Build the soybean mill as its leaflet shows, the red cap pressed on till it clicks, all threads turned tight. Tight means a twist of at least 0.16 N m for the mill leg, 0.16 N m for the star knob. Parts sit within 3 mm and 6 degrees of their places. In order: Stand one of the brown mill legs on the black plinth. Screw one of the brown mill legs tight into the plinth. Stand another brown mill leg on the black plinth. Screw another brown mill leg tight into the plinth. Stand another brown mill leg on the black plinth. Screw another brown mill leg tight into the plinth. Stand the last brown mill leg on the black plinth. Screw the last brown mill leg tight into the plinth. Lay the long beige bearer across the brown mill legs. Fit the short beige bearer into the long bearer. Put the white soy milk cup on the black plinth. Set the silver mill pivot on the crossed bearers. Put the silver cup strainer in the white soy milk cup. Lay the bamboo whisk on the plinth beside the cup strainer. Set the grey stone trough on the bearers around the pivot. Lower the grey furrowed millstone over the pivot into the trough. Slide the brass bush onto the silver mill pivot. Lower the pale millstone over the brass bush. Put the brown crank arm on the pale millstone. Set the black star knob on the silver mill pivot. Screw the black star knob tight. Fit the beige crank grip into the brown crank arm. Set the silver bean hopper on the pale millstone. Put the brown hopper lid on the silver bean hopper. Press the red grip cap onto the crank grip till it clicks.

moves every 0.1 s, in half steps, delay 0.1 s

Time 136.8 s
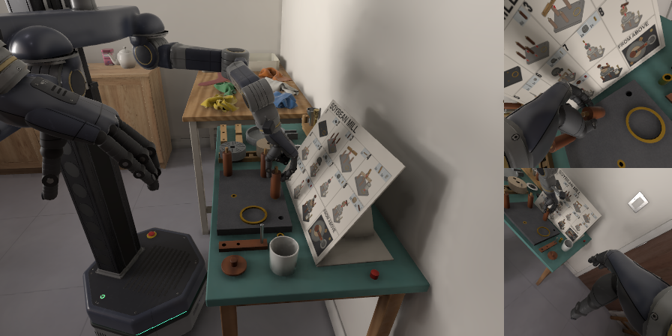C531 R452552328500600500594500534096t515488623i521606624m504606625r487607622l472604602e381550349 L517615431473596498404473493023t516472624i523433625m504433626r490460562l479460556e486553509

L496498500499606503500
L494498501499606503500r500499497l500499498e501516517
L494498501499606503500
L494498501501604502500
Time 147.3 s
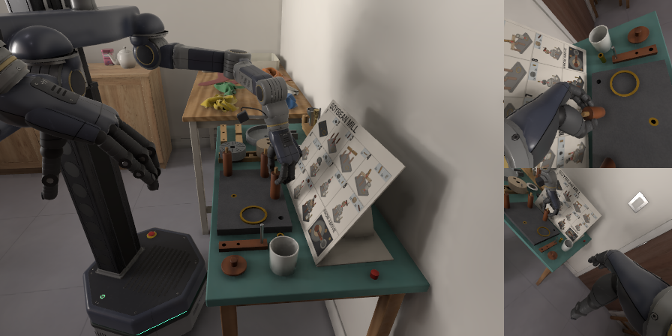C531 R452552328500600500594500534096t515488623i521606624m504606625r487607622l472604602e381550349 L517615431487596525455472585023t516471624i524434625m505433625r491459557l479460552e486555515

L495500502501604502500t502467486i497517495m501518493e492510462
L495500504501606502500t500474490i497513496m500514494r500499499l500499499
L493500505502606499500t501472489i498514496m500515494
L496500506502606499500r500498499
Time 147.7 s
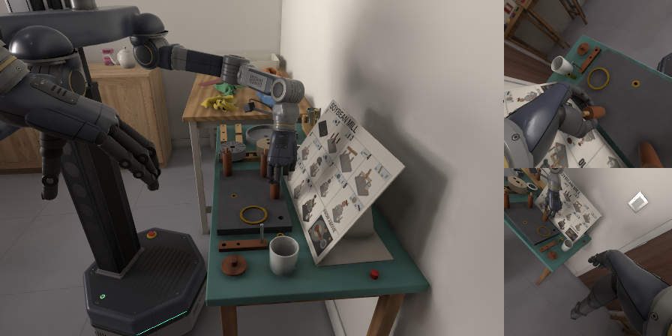C531 R452552328500600500594500534096t515488623i521606624m504606625r487607622l472604602e381550349 L517615431508596526528473592024t516472624i524433625m505433625r490458556l478458551e485558509

L496500506502606499500t501469487i497516495m501517493
L496500506500574500500t502465484i497518494m500519492
L497500503502532499500t502463482i497520493m500520491
hold
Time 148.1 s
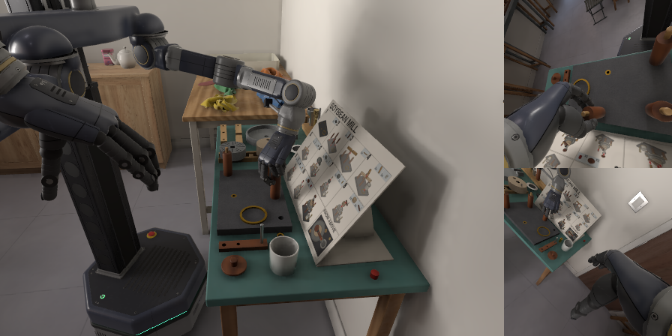C531 R452553328500600500594500534096t515488623i521606624m504606625r487607622l472604602e381550349 L517615431521596516577474558023t516471624i524434625m505433625r490457556l478458551e481556495

Li496519493
Lt502469487i496515495m500517493
L499500503502498499500t501485495i498507498m500508497
L499500503501496497500t501500500i501500500m500499500
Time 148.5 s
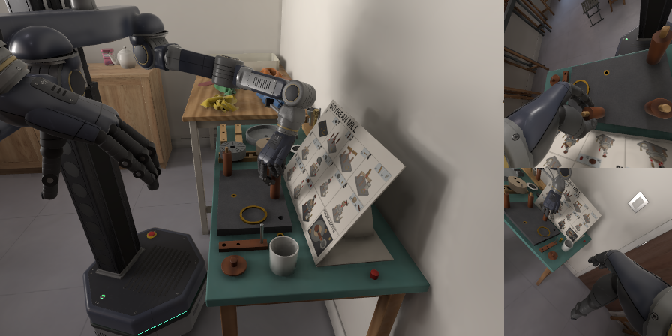C531 R452552328500600500594500534096t515488623i521606624m504606625r487607622l472604602e381550349 L517615431521596516578473557023t515472624i524434625m505433625r490457556l478458551e480556493

L499500503501480497500t501501500i501499500m500498500e509498516
L501500502502458499500t500502500i501497500m500496500
L501498502500432500500t501502500i500497500m500496500
L501498502499410498500t500502500
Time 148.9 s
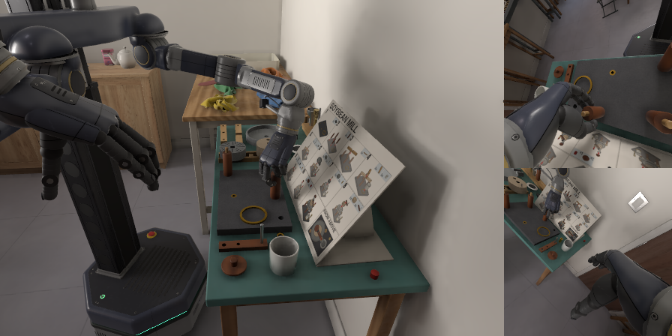C531 R452552328500600500594500534096t515488623i521606624m504606625r487607622l472604602e381550349 L517615431518596522563472573029t515474624i526431625m505430625r490457556l478458551e482556497

L501498502499398498500i500499500m500501500e517508564
L501498502500394500500t500501500
L502498504500396500500t500501500e510488542
L501498502498398501500t500502500r500501501l500501501
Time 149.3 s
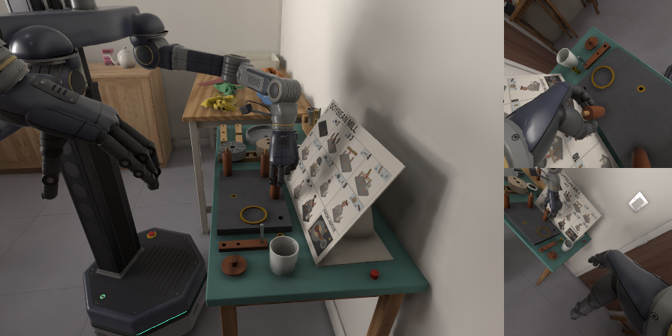C531 R452552328500600500594500534096t515488623i521606624m504606625r487607622l472604602e381550349 L517615432498596528494472596031t515476624i526430625m505430625r490457556l478458551e485558511

L502498504498398501500i499500500
L502498504500398500500r500501502e502482499
L500498504500398500500l500500501
L500498504500396500500r500501502l500500501e499480472
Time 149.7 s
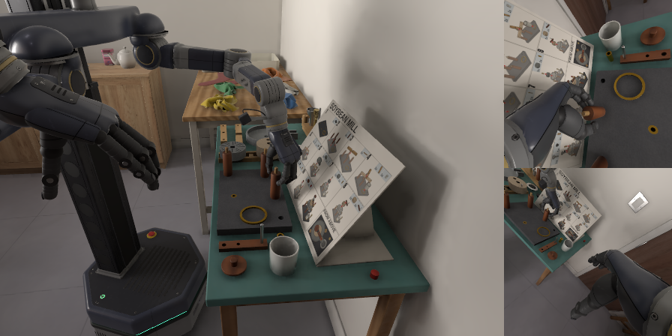C531 R452552328500600500594500534096t515488623i521606624m504606625r487607622l472604602e381550349 L517615432479596519429472565033t515478624i525430625m505430625r490458557l478459551e487554515

L500500504500394500500l501500501
L500498504500394500500r500500502l501500501
L498498505500394500500m501500500r500501504l500500501e489494446
L498498505500394500500i499500500r500501504l501502503
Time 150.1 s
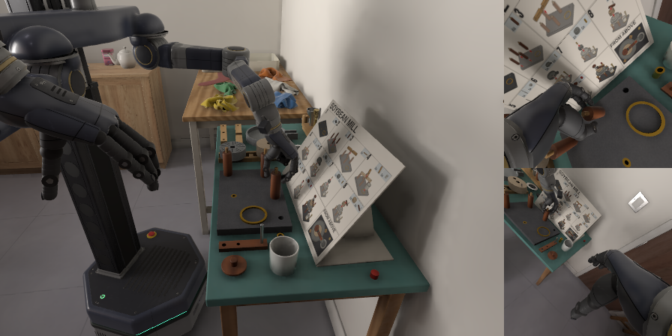C531 R452552328500600500594500534096t515488623i521606624m504606625r487607622l472604602e381550349 L517615431472596498404472494033t515478624i525430625m505430625r490458559l478459553e486552509

L498498505500394500500m501499500r500501505l501502504
L495500504500394500500r500500504l500501503e477504433
L495500504502420499500r500500502l500500502
L497498503502462499500r500500502l500500502
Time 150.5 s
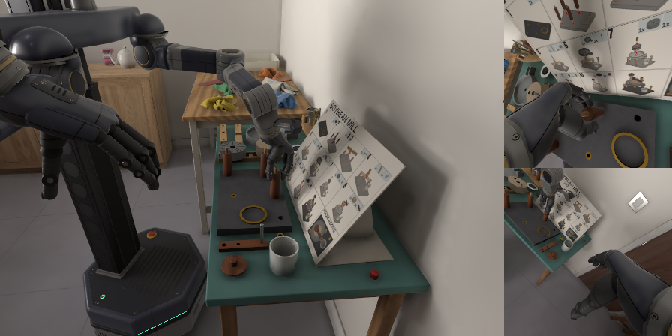C531 R452552328500600500594500534096t515488623i521606624m504606625r487607622l472604602e381550349 L517615431482596479436472428033t515478624i524430625m506429625r490460565l478461557e482552497

hold
Lt500499500l500500502
hold
L499498503500502500500t500492500i500508500m500508500
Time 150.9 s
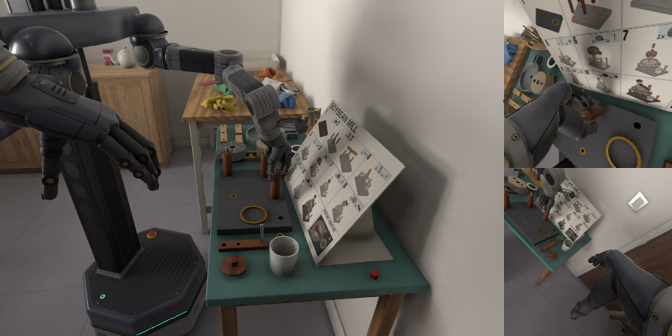C531 R452552328500600500594500534096t515488623i521606624m504606625r487607622l472604602e381550349 L517615431484596478443473422033t515477624i524430625m506429625r490460566l478461559e481552494

L499498503500504500500t500497500i500501500m500501500
L499498503498518501500t501484496i499507498m500507498r500500498l501500499
L498498501498536501500t503471489i498513495m499512494r500500497l501500497
L500498500500560500500t504462483i497520493m499518492
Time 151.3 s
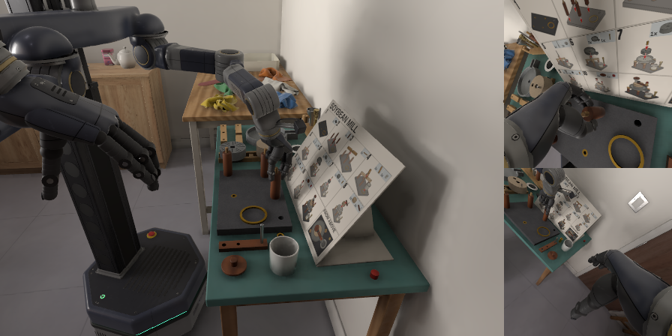C531 R452552328500600500594500534096t515488623i521606624m504606625r487607622l472604602e381550349 L517615431481596479436472428026t516473624i524432625m506432625r490460565l479461559e481552495

L500498500500586500500t503464484r500500497e516492541
L500498500498600501500t503463484i497520494m500520492r500500497l501499498
L500498500498604501500t503464483l501499498e515498550
L497498499498606501500t503463483r500500497l500499498
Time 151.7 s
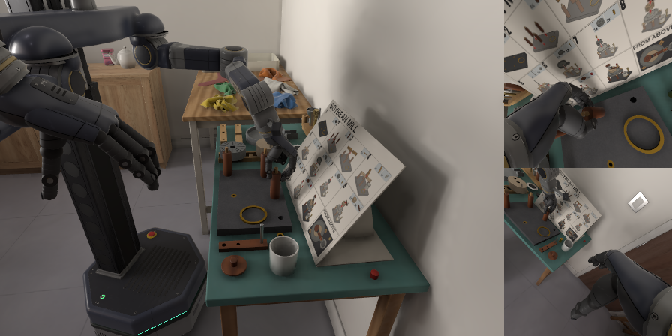C531 R452552328500600500594500534096t515488623i521606624m504606625r487607622l472604602e381550349 L517615431473596496405472482024t516471624i523433625m506432625r490460562l479460555e485551504

L497498499498606501500r500500497l500500498e509508540
L496500500499606503500
L496500500499606503500m499520491r500499497l500500498
L494500501499604503500e499520513
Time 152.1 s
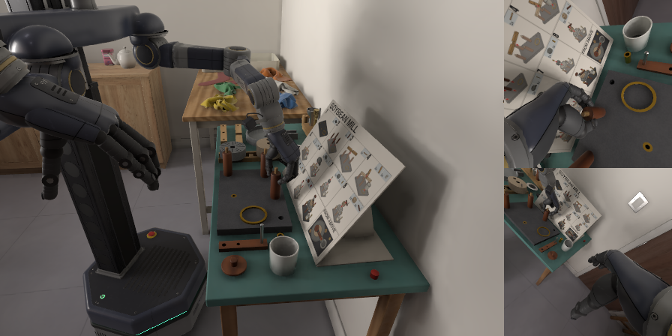C531 R452552328500600500594500534096t515488623i521606624m504606625r487607622l472604602e381550349 L517615431477596515417472548024t516472624i523433625m507432625r490460559l479460553e486552513

L495500502499602503500
L495498502499600503500r499499499l500499499
L495500502501600502500
L495500504501602502500e491506454
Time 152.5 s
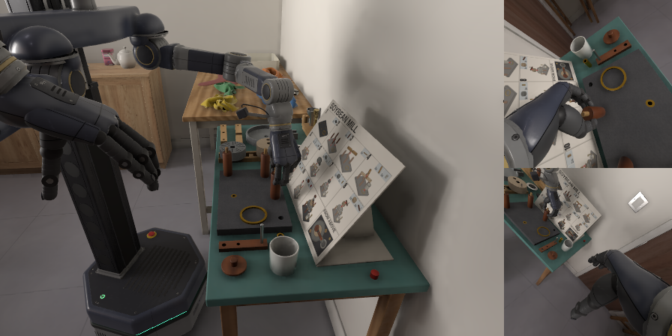C531 R452552328500600500594500534096t515488623i521606624m504606625r487607622l472604602e381550349 L517615431496596527484473595024t516471624i523433625m506432625r490459557l478459552e486557514

L495500504501604502500i498519493r500498499
L495500504503604501500
L496500506502606499500
L496498506500590500500
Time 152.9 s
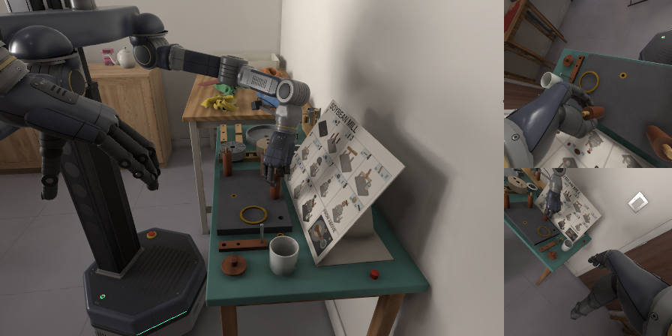C531 R452552328500600500594500534096t515488623i521606624m504606625r487607622l472604602e381550349 L517615431516596522556473578024t516472624i524434625m506432625r490457556l478459551e484558503

L498498505502548499500
L497498503502514499500
hold
hold
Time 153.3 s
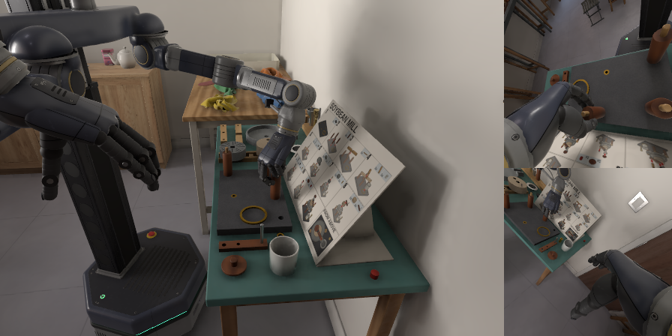C531 R452552328500600500594500534096t515488623i521606624m504606625r487607622l472604602e381550349 L517615431522596515578474557024t516471624i524434625m507432625r490457556l478459551e480556494

L499498503502498499500t501476492i498511497m499512496
L499498503502492499500t500496499i500502499m500502499
L499498503501474497500t500501500i500499500m500499500e511500519
L499500503501452497500t501502500i500498500m500497500
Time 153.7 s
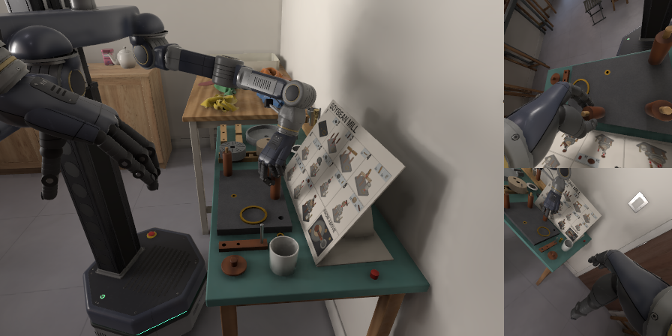C531 R452552328500600500594500534096t515488623i521606624m504606625r487607622l472604602e381550349 L517615431521596517575473561025t515472624i525433625m506432625r490457556l478459551e480556494

L501500502502424499500t501503500i500497500m500496500
L503498501500402500500e518510562
L501498502500394500500t500502500m500499500
L499498503500394500500m500502500e512494552
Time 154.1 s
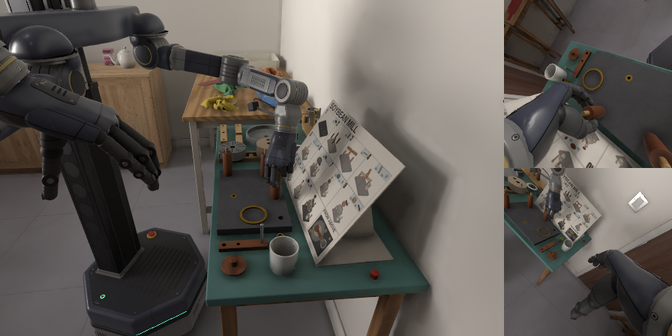C531 R452552328500600500594500534096t515488623i521606624m504606625r487607622l472604602e381550349 L517615431507596527526472592032t516475624i525429625m506428625r490457556l478459551e484558506

L501498502497396499500
L501498502497396499500t499502500i499501500r500500503l501502502
L502498504500396500500l501502503e504478505
L502498504500396500500r500500503
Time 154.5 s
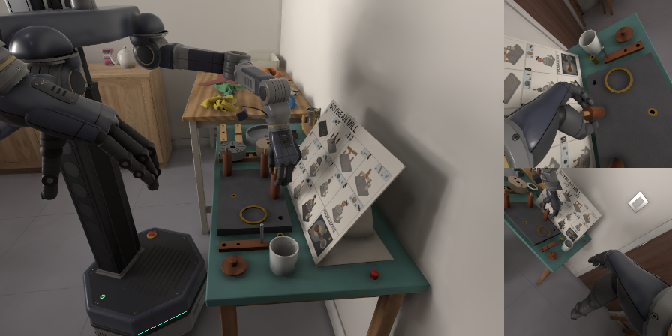C531 R452552328500600500594500534096t515488623i521606624m504606625r487607622l472604602e381550349 L517615431489596525460473588032t516476624i525429625m506430625r490457556l478459551e486556515

L500498504500394500500e499478483
L500500504500390500500r500501502l500500502
L500498504500390500500e492490458
L498498505500390500500
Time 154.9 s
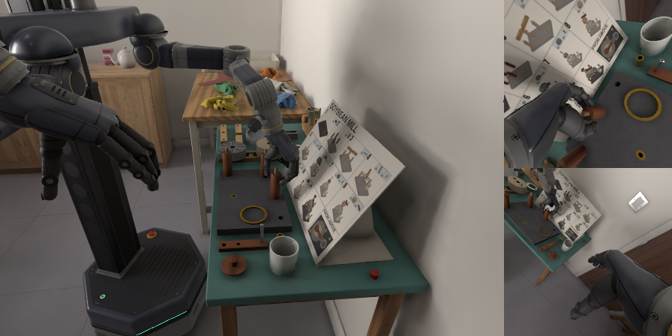C531 R452552328500600500594500534096t515488623i521606624m504606625r487607622l472604602e381550349 L517616431473596507407472522033t515478624i524430625m506430625r490457560l479461555e486552512

L499498507500390500500r500501501l500500501e486496447
L496500506500392500500r500500502l500500502
L497498503500392500500r500500502
L495500504500392500500i500499500m500499500r500500502e474506435
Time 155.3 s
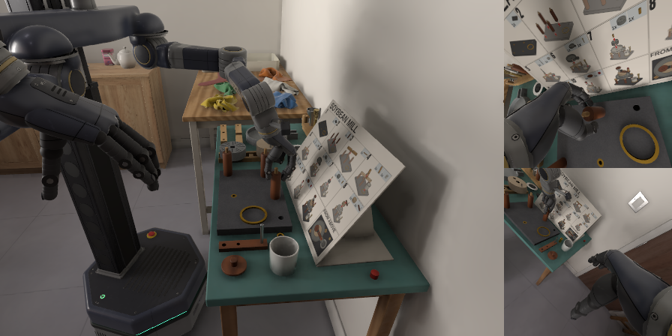C531 R452552328500600500594500534096t515488623i521606624m504606625r487607622l472604602e381550349 L517615431477596484421472446033t515478624i524430625m506430625r490458562l478461557e484551502

L495500504500424500500l500500502
L497498503500468500500r500501501
Lr500501501
Lt500499500r500501501l501500501
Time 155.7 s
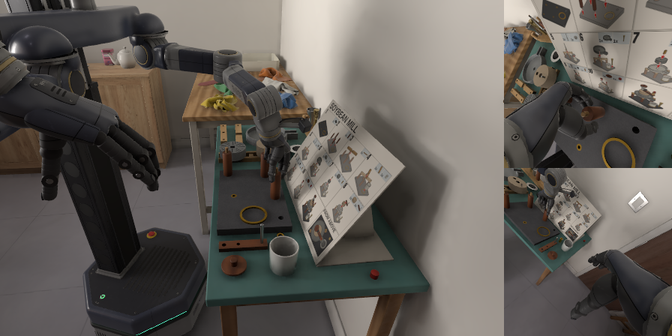C531 R452552328500600500594500534096t515488623i521606624m504606625r487607622l472604602e381550349 L517615431486596476453472416034t515478624i524429625m506429625r490459564l478461559e480552493

Li500501500m500501500r500501502
L498498501500504500500t500491500i500509500m500510500
L498498501500506500500t500495499i499502500m500503499
L499498503500520500500t501482495i498508498m499508497r500500498l500500498
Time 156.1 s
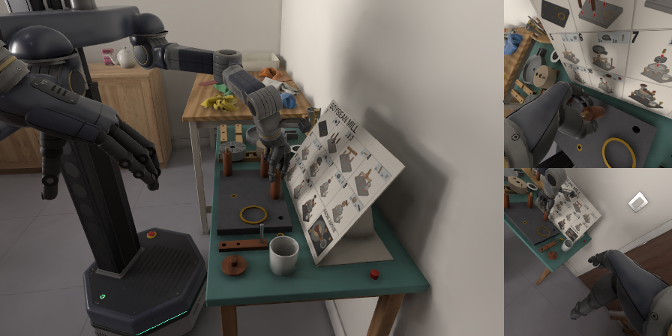C531 R452552328500600500594500534096t515488623i521606624m504606625r487607622l472604602e381550349 L517615431486596476451472417027t515474624i524432625m507432626r490460566l479461559e480552493

L498500501500540500500t503469488i497513495m499514493r500500497
L500498500500568500500t504463484i498519494m499518492l501500497
L500498500498592501500t503465484i498518494r500500497e519490553
L500498500498604501500t503464483i498520493m500521491r500500497l501499497
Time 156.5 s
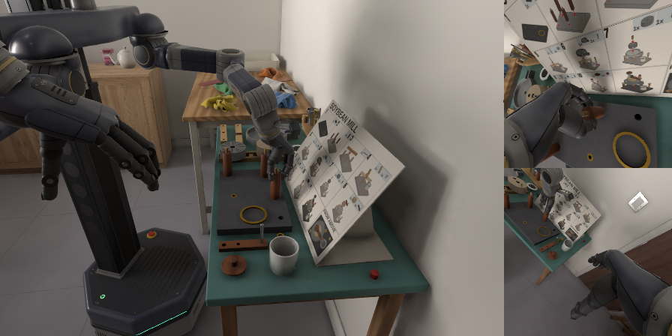C531 R452552328500600500594500534096t515488623i521606624m504606625r487607622l472604602e381550349 L517616431478596484423473443024t516471624i523433625m505432625r490460563l479461557e482552497

L500498500498608501500
L500498500498608501500t503464483r500500497l500500498e514502551
L497498499498608501500i497519494l500500498
L497498499498608501500r500499497l500500498e506512539
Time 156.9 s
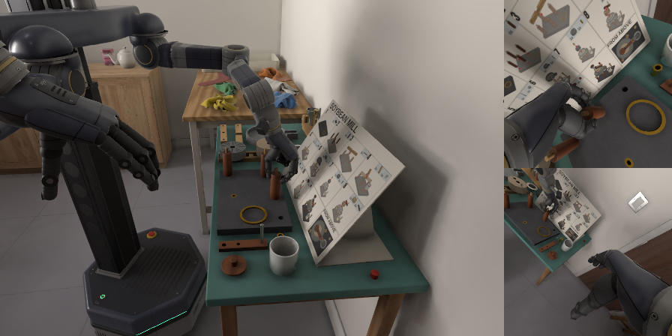C531 R452553328500600500594500534096t515488623i521606624m504606625r487607622l472604602e381550349 L517616431473596506405473517024t516471624i524433625m506432625r490460560l479460554e486551509

L496498500499606503500
L496498502498574501500t502463483l500499498
L498498501498530501500
L499498503r499499499
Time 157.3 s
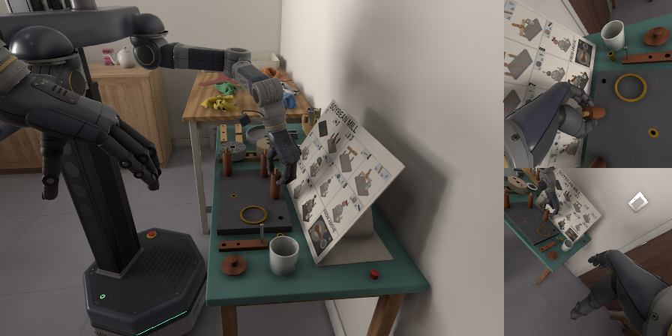C531 R452552328500600500594500534096t515488623i521606624m504606625r487607622l472604602e381550349 L517616431482596520434473570024t516471624i524433625m506432625r491459557l479460552e487554516

L499498503501500502500
hold
Lr500499499l500499499
L499498503501520502500
L496498502501546502500e498504496
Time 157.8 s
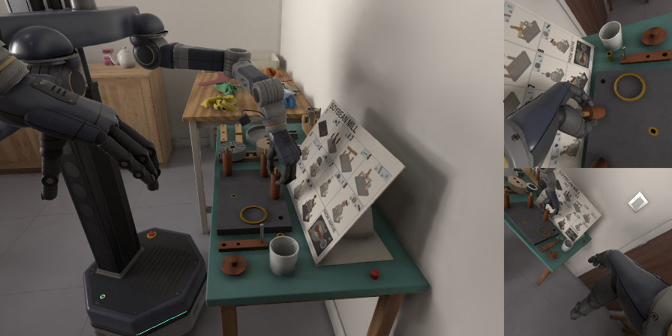C531 R452552328500600500594500534096t515488623i521606624m504606625r487607622l472604602e381550349 L517616431482596520435473571024t515471624i524433625m506432625r490458557l479459551e487554516

L496498502501540502500
L499498503500518500500
hold
hold
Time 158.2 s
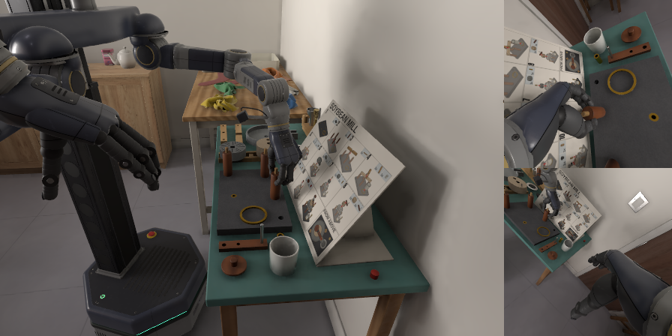C531 R452552328500600500594500534096t515488623i521606624m504606625r487607622l472604602e381550349 L517616431487596524454473585024t517471624i524433625m506432625r490458556l478458550e487555516

L496498502503528501500
L496498502503550501500
L496498502501536502500
L495498504499514503500t498463483r500499500
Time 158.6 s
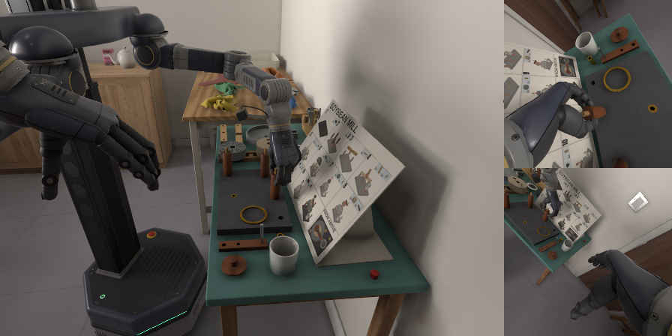C531 R452552328500600500594500534096t515488623i521606624m504606625r487607622l472604602e381550349 L517616431492596526470473591024t518471624i523433625m506433625r490458556l478458550e486556515

hold
hold
Lt498472489i499515495m500515494
L496498502503500501500t498490497i500505499m500505498
Lt500501500i500499500m500499500
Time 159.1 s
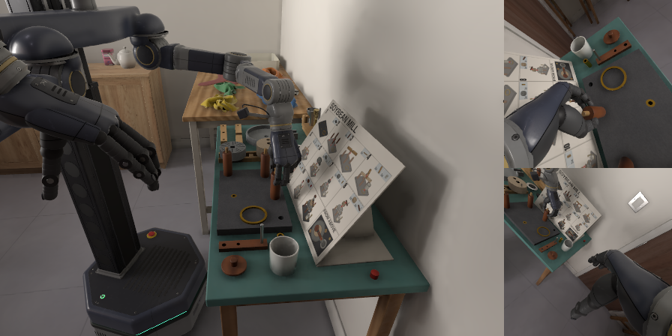C531 R452552328500600500594500534096t515488623i521606624m504606625r487607622l472604602e381550349 L517616431493596526475473593024t519471624i523433625m506433625r490457556l478458550e486557515

L497498503501502502500t500502500i499498500m500498500
L497498503t500503500i499497500m500496500
L497498503500500500500t500504500i500496500m500495500
Lt498508500i500493500m501493500r500502503l500502503
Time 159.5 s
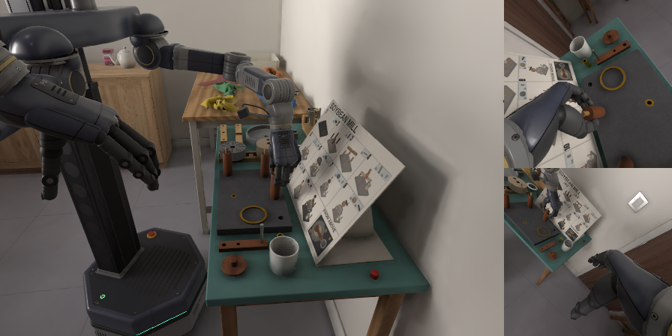C531 R452552328500600500594500534096t515488623i521606624m504606625r487607622l472604602e381550349 L517616431493596527476473593028t519474624i523430625m505431625r490457556l478458550e486557514

Lt497506500i500496500m501496500r500501503l500501503
L499498503500502500500i500499500m501499500r500502507l501502506
Lt498501500m500501500r500501504l501501503
Lr500500502l500500502
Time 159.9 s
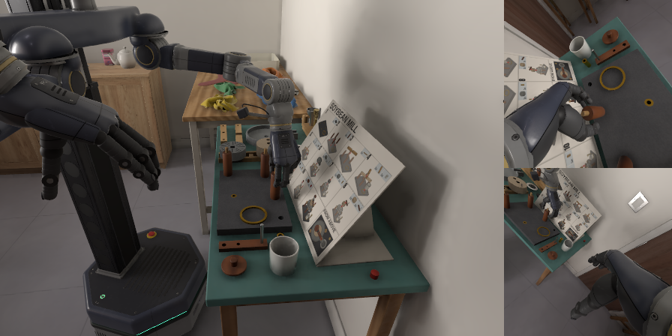C531 R452552328500600500594500534096t515488623i521606624m504606625r487607622l472604602e381550349 L517615432493596527476472593041t517480624i523425625m506425625r490458559l478460554e486557514

Lr500500502l500500502
L499494503t499501500i500499500m500499500
L499478503
L499456503r500500502l500500502e503476497
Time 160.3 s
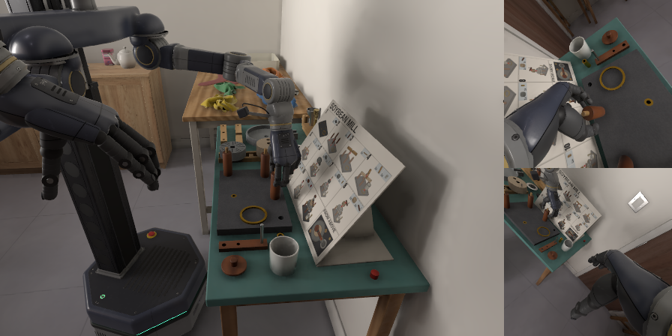C531 R452552328500600500594500534096t515488623i521606624m504606625r487607622l472604602e381550349 L517615432493596527477472593041t515481624i523425625m506425625r490459564l478460557e486557514

L499432503m500499500e503462497
L501410506e503454497
L506396519499498498500r500501501e504450509
L515392535498498496500e503446521
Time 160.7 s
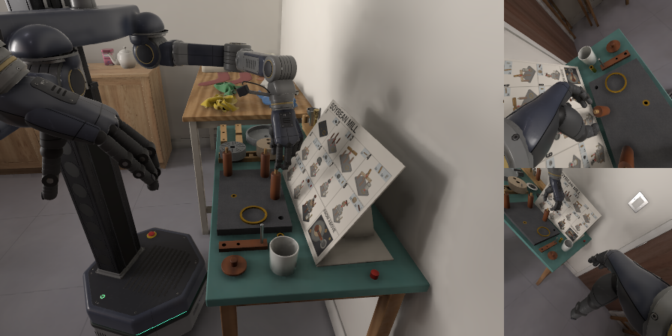C531 R452552328500600500594500534096t515488623i521606624m504606625r487607622l472604602e381550349 L517598432493596527476473593042t515482624i523425625m506424625r490459565l478460559e487549515

L528402558498496495500
L536420578497494493500
L543440593496492491500
L549460601496492491500e495486574
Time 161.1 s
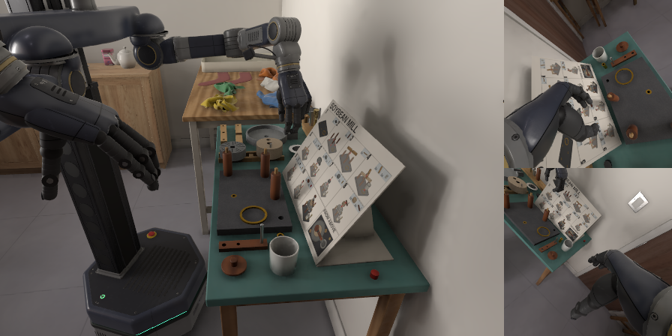C531 R452552328500600500594500534096t515488623i521606624m504606625r487607622l472604602e381550349 L524578446498597524471476593042t515482624i523425625m506424625r490460566l478460559e487539524

L550474605496492491500e489490579
L551484606495492489500e487500575
L554488607495492489500e485510570
L554488607495492489500e483508562
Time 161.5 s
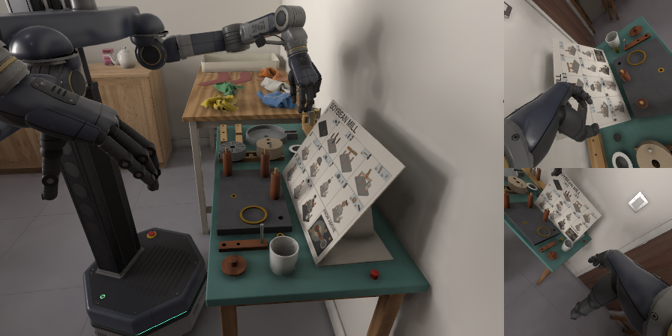C531 R452552328500600500594500534096t515488623i521606624m504606625r487607622l472604602e381550349 L536573468504598521464482592042t515482624i523425625m506424625r490460566l478460559e485537542

L552490608497490488500e480506559
L552488608497490488500e479506553
L554488607497490488500e479506546
L552490608497490488500e482508538
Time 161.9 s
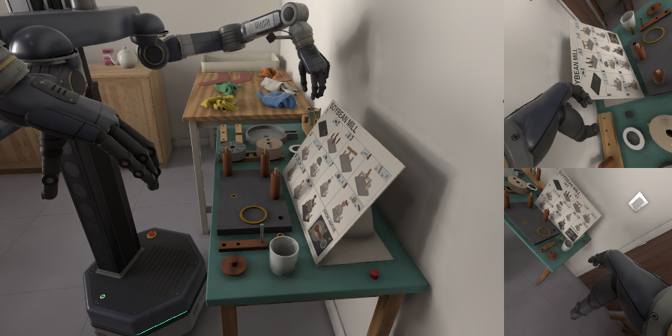C531 R452552328500600500594500534096t515488623i521606624m504606625r487607622l472604602e381550349 L549571492511598518456488589042t515482624i523425625m506424625r490460566l478460559e480539556

L551492606497490488500e482508534
L553500606497490488500e482510530
L551516602499490487500e488518523
L547536597499490487500e489532520
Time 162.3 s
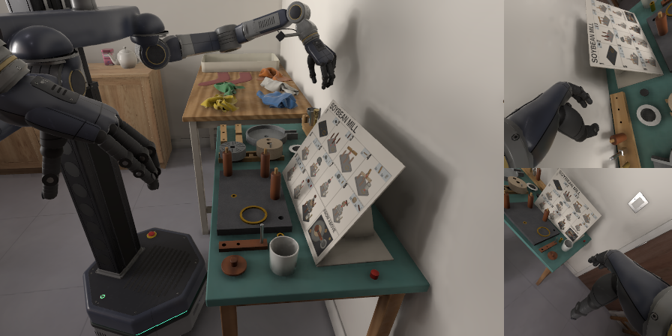C531 R452552328500600500594500534096t515488623i521606624m504606625r487607622l472604602e381550349 L561570515518597517449495586042t515482624i523425625m506424625r490460566l478460559e476541565

Re506502499 L539564583500492489500e488542518
L531586565499494492500e490552513
L521588543499496494500e492552506
L509584525e491544504
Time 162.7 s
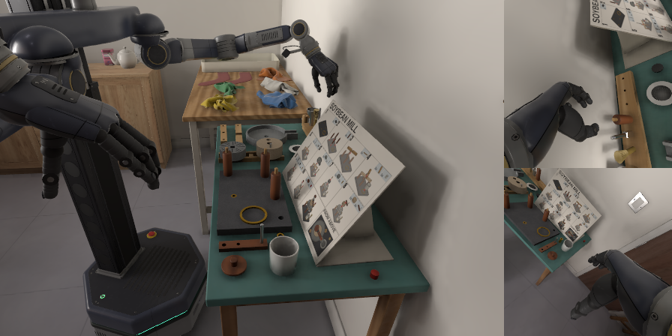C531 R452552328500600500594500534096t515488623i521606624m504606625r487607622l472604602e381550349 L569586532524596517444499583042t515482624i523425625m506424625r490460566l478460559e473550569

L502568510
L500552504
L498534501499500498500
L498524501
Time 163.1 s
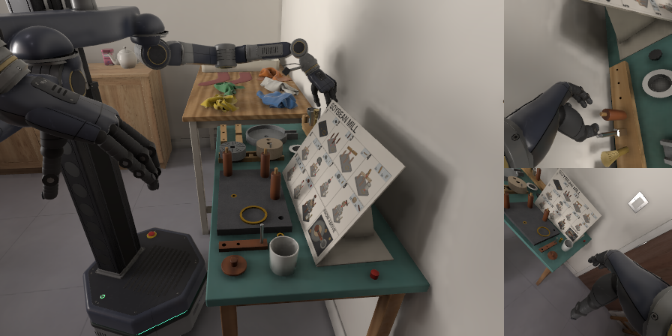C531 R452552328500600500594500534096t515488623i521606624m504606625r487607622l472604602e381550349 L571600534525595518443499582042t515482624i523425625m506424625r490460566l478460559e472558569

L499512503
L498506501
hold
hold
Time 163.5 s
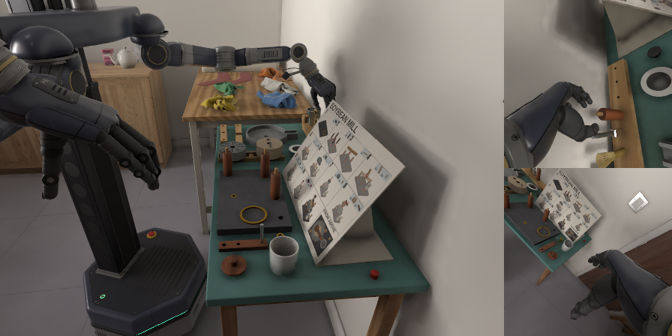C531 R452552328500600500594500534096t515488623i521606624m504606625r487607622l472604602e381550349 L571603534525595517443500582042t515482624i523425625m506424625r490460566l478460559e472560569

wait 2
L498512501
L498526501
L498540501
L496546502
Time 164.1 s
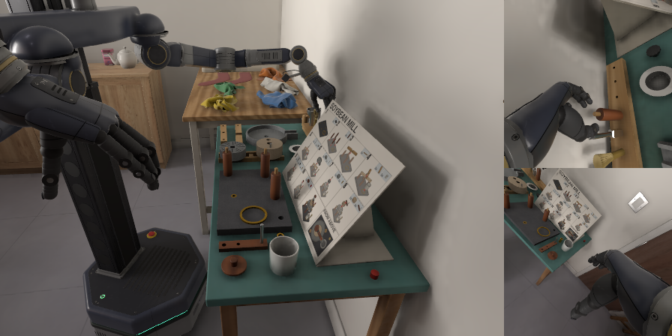C531 R452552328500600500594500534096t515488623i521606624m504606625r487607622l472604602e381550349 L571605534525595517443500582042t515482624i523425625m506424625r490460566l478460559e471562569

L496538502
L498526501
L498514501
L498506501
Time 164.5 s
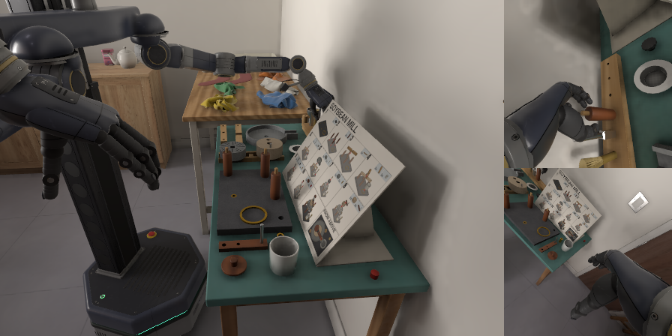C531 R452552328500600500594500534096t515488623i521606624m504606625r487607622l472604602e381550349 L571613534525595517443500582042t515482624i523425625m506424625r490460566l478460559e471567568

hold
hold
Lt500496500i500504500m500504500
Lt500489500i500512500m500512500
Lt500489500m500512500
